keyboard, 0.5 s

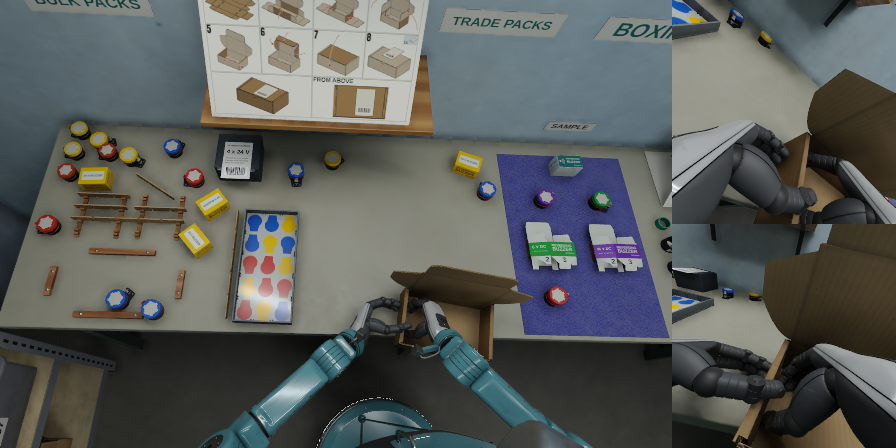R 231 1070 211, -45 89 8, 25 4 97, 39, tips 15 19 124, 21 72 125, 5 75 126. L 207 1045 214, 97 22 8, 18 -48 -86, 56, tips 26 -11 124, 21 -81 125, 4 -82 125. Base. Camera 1095, 5 92 40, 100 -5 0

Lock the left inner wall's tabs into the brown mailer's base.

R> r1 e1 index 0 2 0 middle -1 0 0 L> d1 r9 s1 k17 l4 thumb -2 -3 0
